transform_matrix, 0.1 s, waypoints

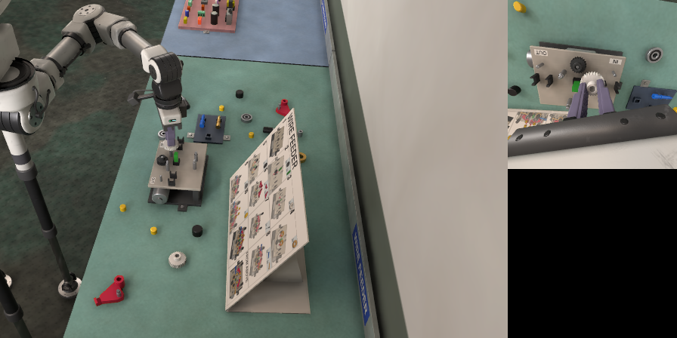R 590 85 122, 0 0 -100, -34 94 0, 16. Base. Camera 797 -944 1016, 2 72 -69, 100 4 7
matrix: -0.940 -0.342 -0.001 0.590 -0.342 0.940 0.004 0.085 0.000 0.005 -1.000 0.122; gripper: 0.016
base: 0.000 0.000 0.000

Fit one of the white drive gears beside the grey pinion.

matrix: -0.940 -0.342 -0.001 0.590 -0.342 0.940 0.004 0.085 0.000 0.004 -1.000 0.120; gripper: 0.010
